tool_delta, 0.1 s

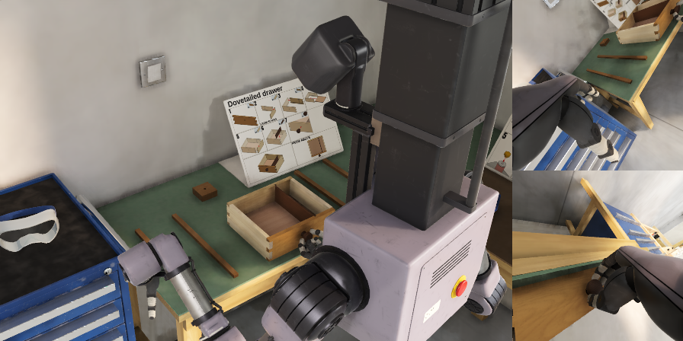R 163 1233 1510, -59 0 80, -63 62 -46, 25, tips 14 27 124, 22 67 125, 5 66 125, -12 43 56, -28 40 51. L -243 1122 1153, 0 100 0, 17 0 -99, 96, tips 15 12 123, 26 -106 124, 5 -106 126, -16 -107 122, -39 -99 105. Base. Camera 1281, 0 55 83, 100 -1 0

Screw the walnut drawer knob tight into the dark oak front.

R502499500500500509501t500499500i500501500m500500500r500500500l500500500 L499500500t500500500i500500500m500500500r500500500l499497498 B500500500
